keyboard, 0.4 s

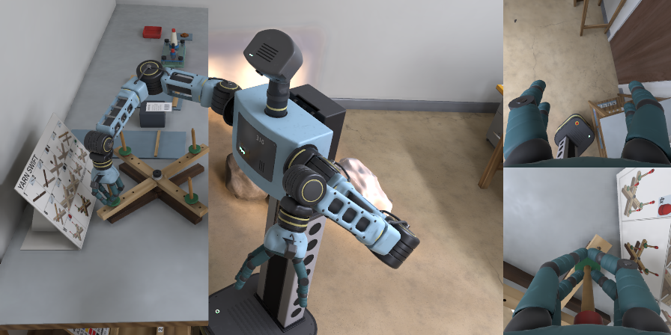R -399 1081 1175, 5 100 -5, -99 5 12, 0, tips 19 -5 131, 19 7 131, -19 13 131, -19 -12 131. L 97 761 588, -21 88 -43, -98 -16 14, 112, tips 19 66 131, 19 -66 131, -19 -66 131, -19 66 131. Base. Camera 1196, 5 61 79, 100 -7 0

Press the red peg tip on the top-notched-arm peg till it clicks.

R> d1 f3 i1
